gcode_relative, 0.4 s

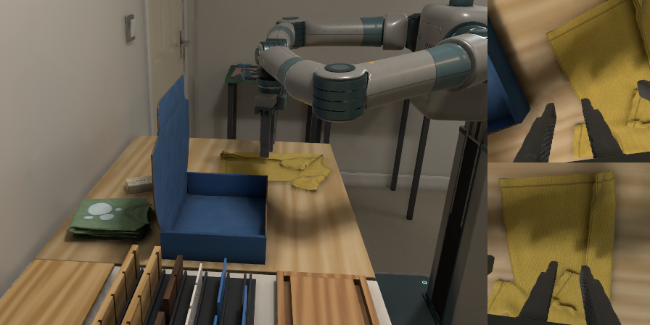R 554 25 95, 0 0 -100, -9 -100 0, 33. L 568 158 104, 0 -1 -100, -22 -98 0, 38. Base. Camera 581 1382 557, 4 -93 -37, -100 -5 3

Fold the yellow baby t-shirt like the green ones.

T1 G91 G1 X44.8 Y41.1 Z-2.3 A-0.3 B-0.1 C4.2 S29.1
T2 G91 G1 X-45.8 Y11.4 Z-6.4 A-0.3 B0.0 C-5.3 S32.0
